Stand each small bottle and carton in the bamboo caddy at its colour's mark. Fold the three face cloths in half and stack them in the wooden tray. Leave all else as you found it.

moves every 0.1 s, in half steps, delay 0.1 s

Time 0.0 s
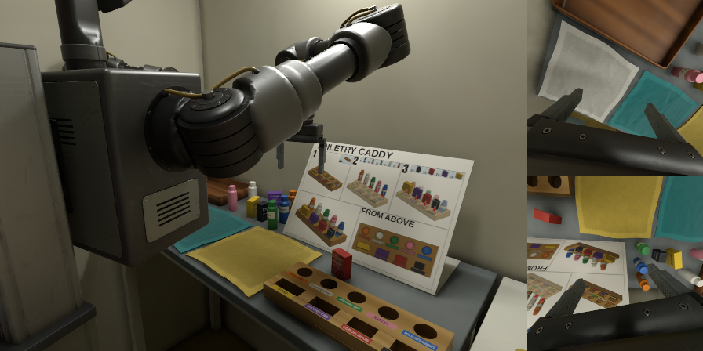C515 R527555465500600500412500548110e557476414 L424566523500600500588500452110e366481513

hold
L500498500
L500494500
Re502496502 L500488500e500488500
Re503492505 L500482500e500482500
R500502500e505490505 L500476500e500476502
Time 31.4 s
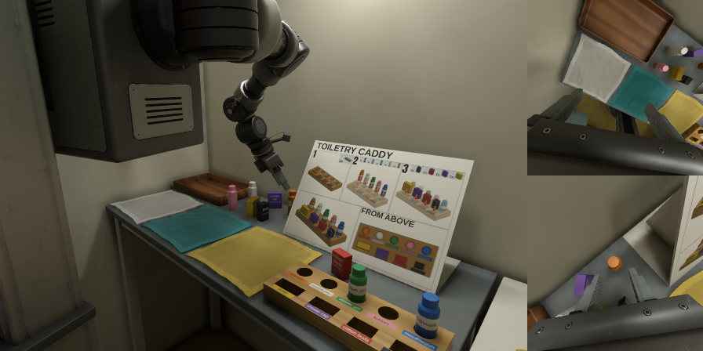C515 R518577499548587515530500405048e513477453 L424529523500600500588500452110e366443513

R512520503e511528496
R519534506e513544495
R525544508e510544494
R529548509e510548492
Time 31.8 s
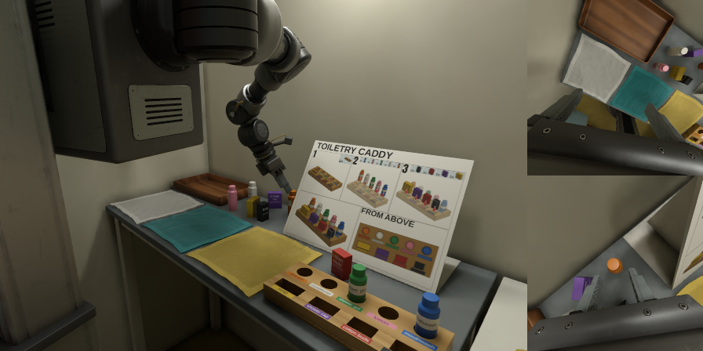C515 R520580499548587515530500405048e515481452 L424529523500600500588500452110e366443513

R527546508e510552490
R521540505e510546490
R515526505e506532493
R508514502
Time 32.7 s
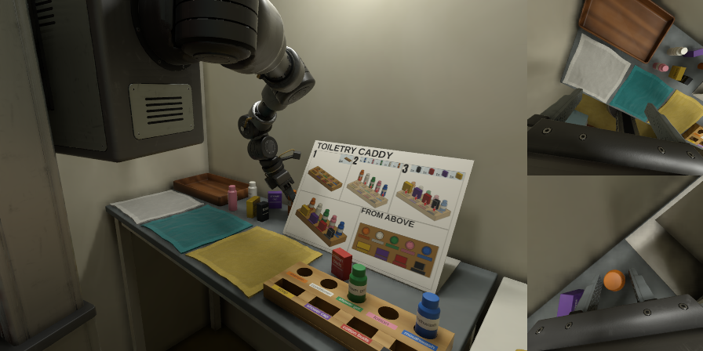C515 R526591502548587515530500405048e517493450 L424529523500600500588500452110e366443513

hold
R500500500500500500497
R500500500500500500497
hold
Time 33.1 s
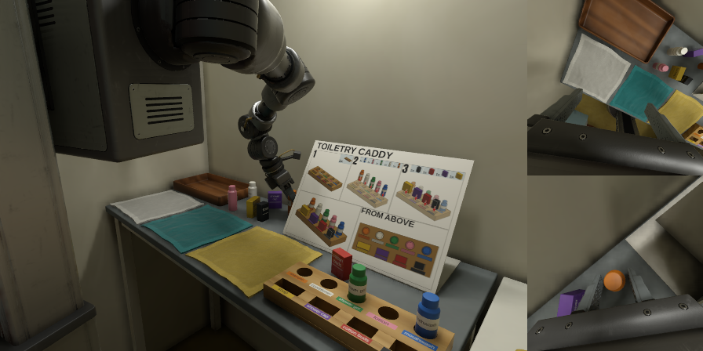C515 R526591502548587515530500405042e517493450 L424529523500600500588500452110e366443513

R500498498500500500497
hold
R500500500500500500497
hold
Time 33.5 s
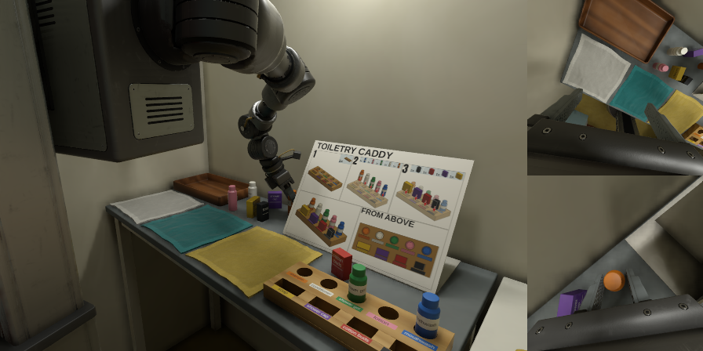C515 R527591501548587515530500405036e517493450 L424529523500600500588500452110e366443513

R498500500500500500497
hold
R500498500500500500497
hold
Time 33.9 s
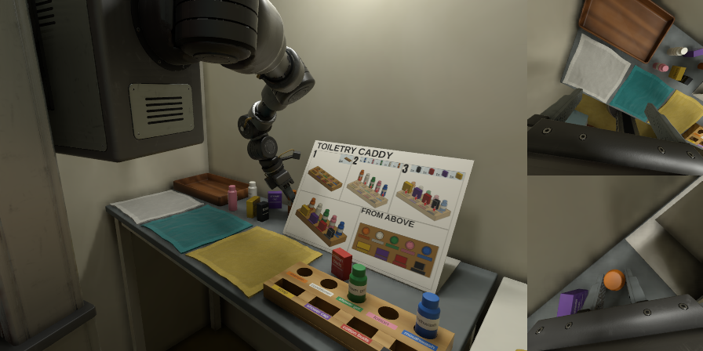C515 R526591501548587515530500405032e517493450 L424529523500600500588500452110e366443513

R500500500500500500497
hold
hold
R500500498500500500497
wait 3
R495488495
R487476485
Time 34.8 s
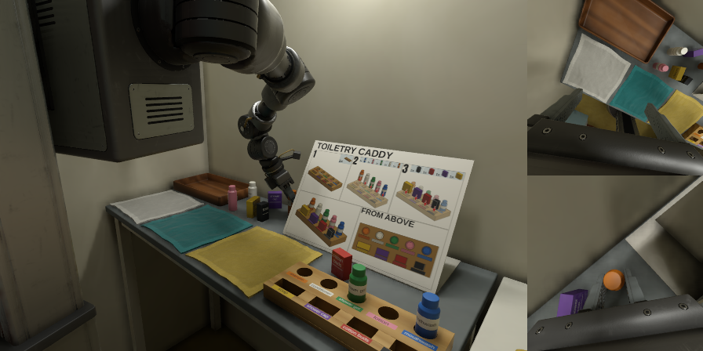C515 R526591501548587515530500405031e517493450 L424529523500600500588500452110e366443513

R473464467
R458460448
R447462433e505458503
R443468424e494454507
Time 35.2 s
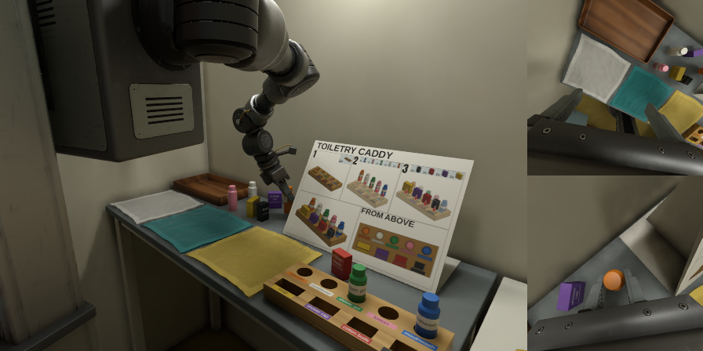C515 R521585496548587515530500405031e520488450 L424529523500600500588500452110e366443513

R444474420500506500500e472446514
R452478420500514500500e462448516
R471482430498526500500e464464512
R486488444498536500500e475480509
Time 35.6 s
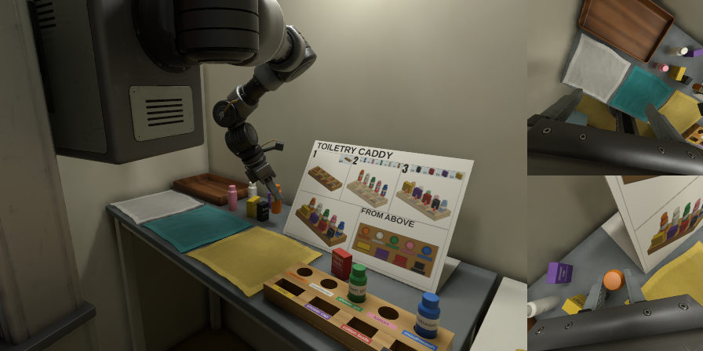C515 R511580480548587514527501404031e516478452 L424529523500600500588500452110e366443513

R498494452498540500500e480484506
R501496457498538500500e489490504
R501494459498538500500e493488503
R499496457500540500500e496490501
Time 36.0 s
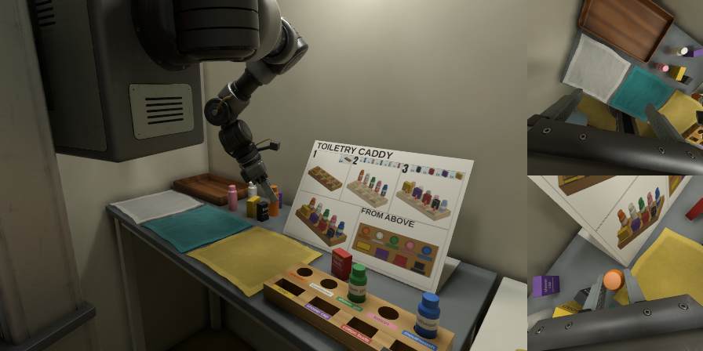C515 R509578470550586501502500400031e512475453 L424529523500600500587500452110e366443513

R499494457500540500500e500488500
R499494457500538500500e504488499
R499494459500538500500e502486498
R499494459500538500500e507488497
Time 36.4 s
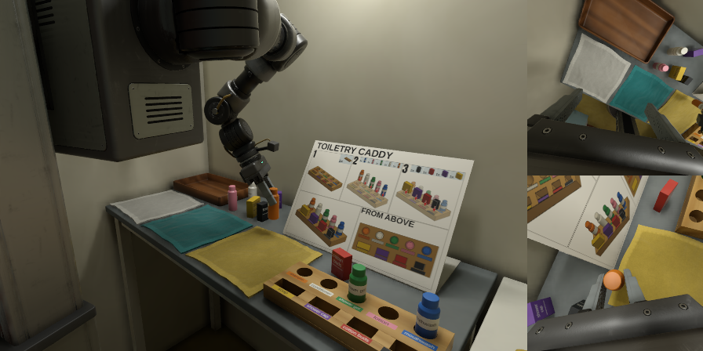C515 R509577462549587488475501403031e512473453 L424529523500600500588500452110e366443513

R499494459498540502500
R501492457498540502500
R503494458500540500500e526492492
R508496457500538500500e523488491
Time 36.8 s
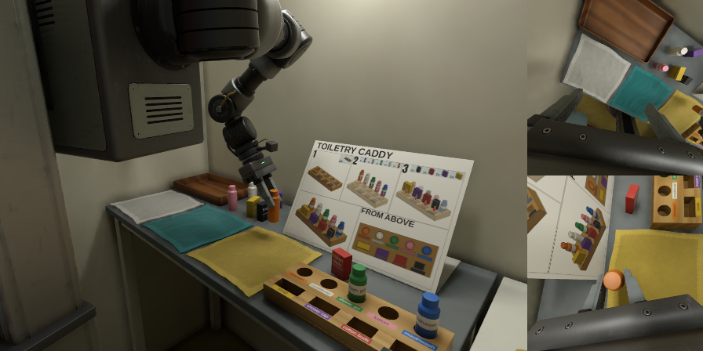C515 R509576453543587475450500414031e516471452 L424529523500600500588500452110e366443513

R512496458500538500500e529488488
R512496458500538500500
R516496458500538500500
R516496456500538502500
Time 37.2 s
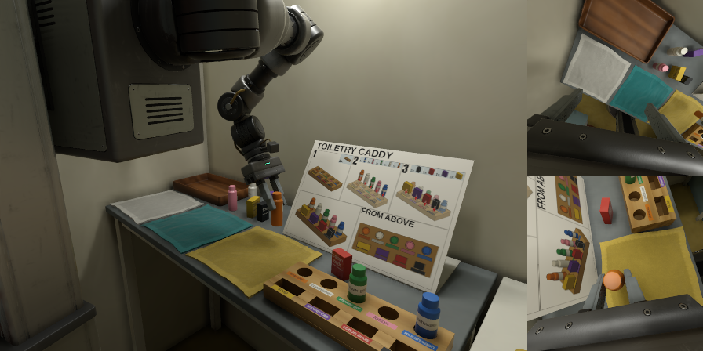C515 R511575445535587465429501430031e522469450 L424529523500600500588500452110e366443513

R516496456500540500500
R514496458500538500500
R514496458498538500500
R514494458500538500500
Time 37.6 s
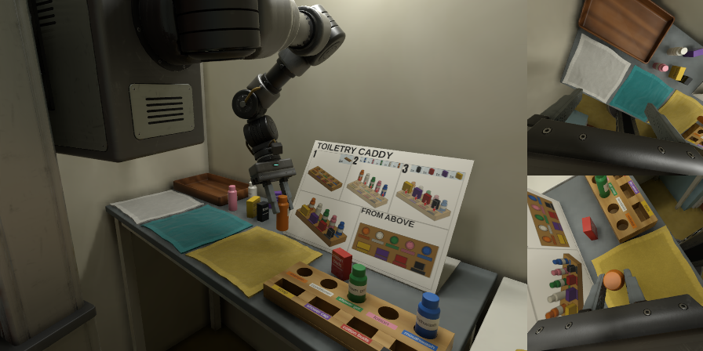C515 R514574436525587457412501452031e533470445 L424529523500600500588500452110e366443513

R513496460500540500500
R514496458500540502500
R514496454500540502500
R516496448500538500500
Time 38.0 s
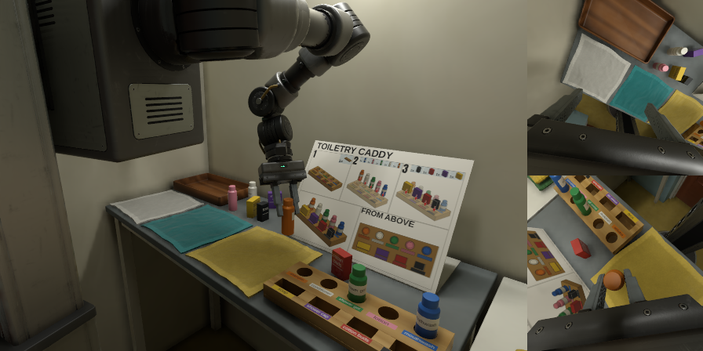C515 R517574428512587452403500477031e545471437 L424529523500600500588500452110e366443513

R516500438500538500500
R515502423498538500500
R516504411498538500500
R516508411500536500500
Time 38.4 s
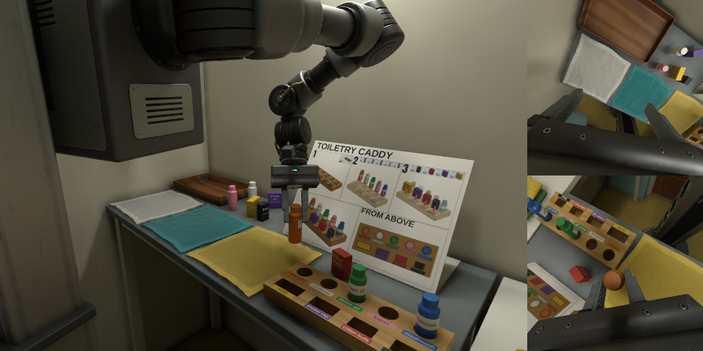C515 R519573418500587450400500501031e559473424 L424529523500600500588500452110e366443513

R511520431500528500500
R508528455500518500500e532536450
R502522480
R501508496500504500500
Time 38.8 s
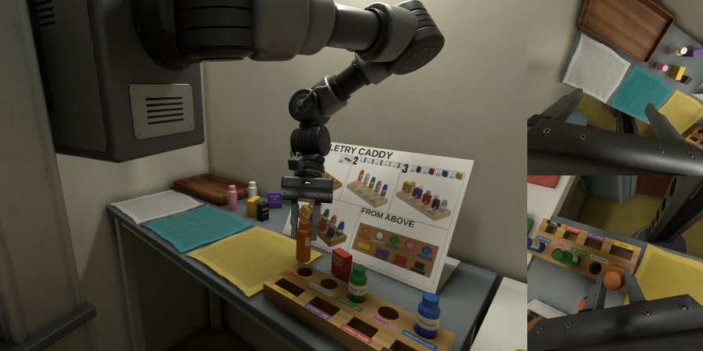C515 R522577401488587451403500524031e569478409 L424529523500600500588500452110e366443513

L498500502
hold
hold
R502504498
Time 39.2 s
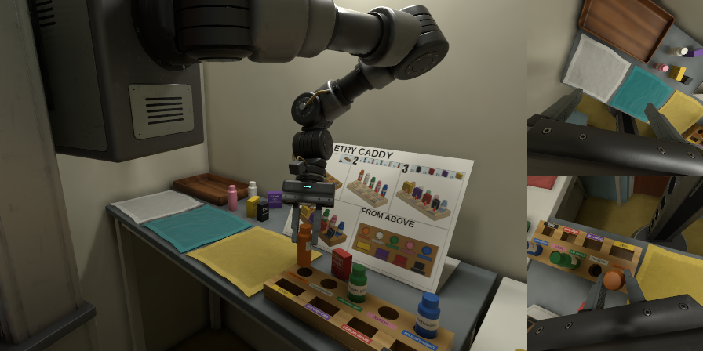C515 R522578401488587452403500525031e570480408 L424529523500600500588500452110e366443513

R503510497
R502516498
R500520498
R500524500
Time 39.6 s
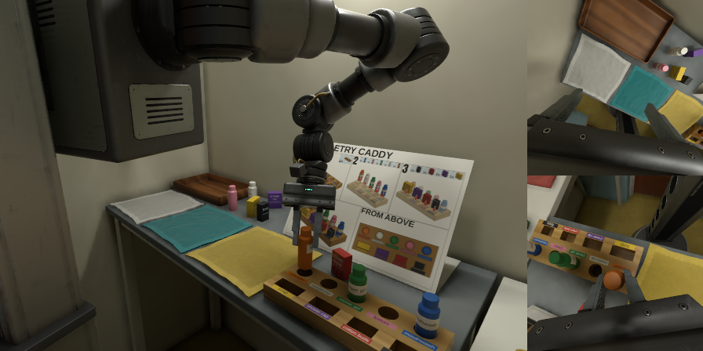C515 R523580401488587452403500525031e570481408 L424529523500600500588500452110e366443513

R500526500
R500526500
R500526500e499530496
R500522500e499530494
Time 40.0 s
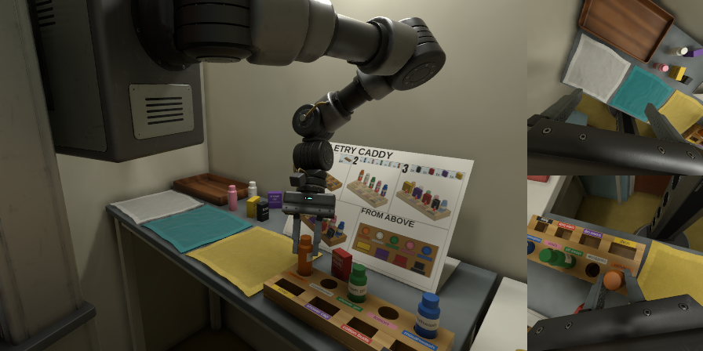C515 R523585401488587452403500525031e569485408 L424529523500600500588500452110e366443513

R500518500e499526494
R500510500e501512494
hold
hold
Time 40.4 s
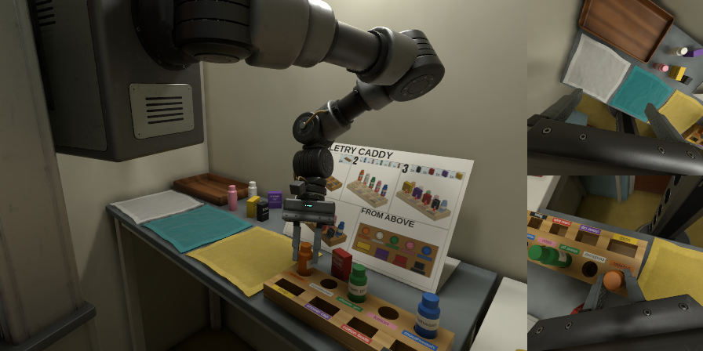C515 R523589401488587452403500525031e569490407 L424529523500600500588500452110e366443513

R498500500500500500517
hold
hold
R500500498
hold
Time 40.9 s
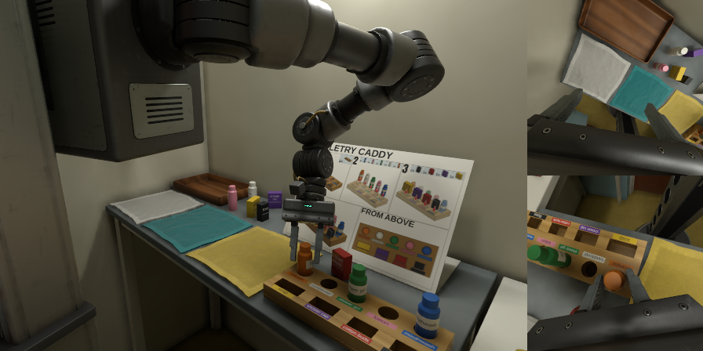C515 R523589401488587452403500525046e569490407 L424529523500600500588500452110e366443513

hold
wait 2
R501486506
R503468513
R505446522
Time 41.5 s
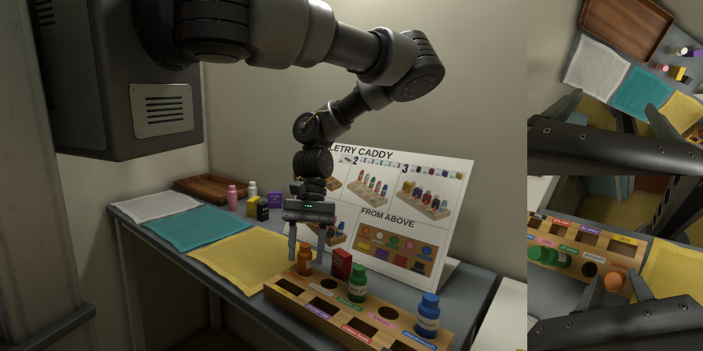C515 R523588401487587452403500525048e569489407 L424529523500600500588500452110e366443513

R504434530500498500500
R498438547506494499500
R489450559510488500500
R478468579516482500500
